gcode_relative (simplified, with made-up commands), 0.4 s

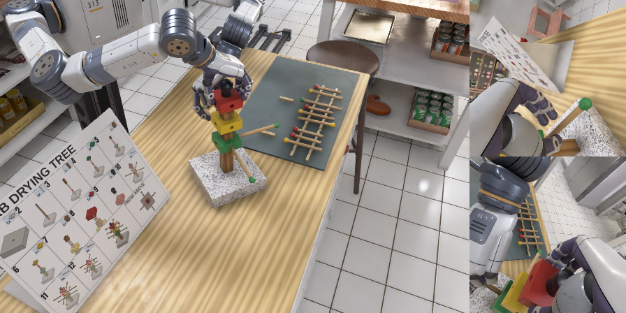R 663 -45 289, 1 1 -100, 31 95 1, 53, tips 15 11 124, 21 80 126, 4 78 125, -13 80 121, -28 75 109. L 584 -15 172, 36 -13 -93, 34 94 0, 19, tips 15 -30 124, 24 -64 125, 6 -64 125, -10 -41 61, -22 -40 56. Base. Camera 1229 -622 882, -48 52 -70, 73 68 1

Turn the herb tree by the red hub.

T1 G91 G1 X1.3 Y1.6 Z1.9 A0.0 B0.1 C-15.5 S38.0
T2 G91 G1 X4.0 Y54.5 Z2.8 A0.0 B0.9 C5.2 S12.8
T2 M100 (thumb) 0.1 -3.7 -0.5
T2 M100 (index) -0.5 3.5 -0.5
T2 M100 (middle) 0.5 2.7 -0.5
T2 M100 (ring) 0.0 0.6 2.1
T2 M100 (little) -0.3 0.4 1.4
